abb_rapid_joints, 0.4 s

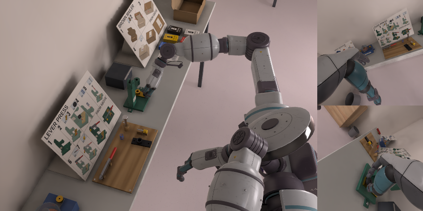R joints 108 94 -76 100 131 -53 -93, 649 -570 32, 44 -2 -90, 25 96 10, 8, tips 15 36 153, 31 74 154, 8 55 78. L joints 161 45 -63 141 110 -107 99, 391 88 346, 0 0 -100, -100 0 0, 119, tips 21 14 152, 30 -130 154, 6 -130 154. Torso joints 279. Base. Camera 497 734 1460, 4 -65 -76, -100 -6 -1
T_ROB_R: MoveAbsJ [107.6,94.3,-75.9,99.9,130.8,-52.8,-92.8], vmax, fine, tool0;
T_ROB_R: g_MoveTo 8.0;
T_ROB_R: Set_thumb [14.7,36.5,152.8];
T_ROB_R: Set_index [31.4,74.4,153.7];
T_ROB_R: Set_middle [8.4,55.4,78.5];
T_ROB_L: MoveAbsJ [160.8,45.0,-62.5,141.4,109.8,-107.1,99.0], vmax, fine, tool0;
T_ROB_L: g_MoveTo 119.0;
T_ROB_L: Set_thumb [21.5,13.6,151.9];
T_ROB_L: Set_index [29.9,-129.6,153.6];
T_ROB_L: Set_middle [5.8,-130.2,154.5];
Set_torso [278.6];
Set_base [0.0,0.0,0.0];

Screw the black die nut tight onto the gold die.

T_ROB_R: MoveAbsJ [105.3,97.0,-74.8,106.1,120.2,-41.5,-75.1], vmax, fine, tool0;
T_ROB_R: g_MoveTo 0.0;
T_ROB_R: Set_thumb [34.6,72.3,138.8];
T_ROB_R: Set_index [29.1,45.7,140.9];
T_ROB_R: Set_middle [8.4,55.4,78.3];
T_ROB_L: MoveAbsJ [160.7,44.9,-62.6,141.3,109.5,-107.1,99.0], vmax, fine, tool0;
Set_base [0.0,-0.2,0.0];
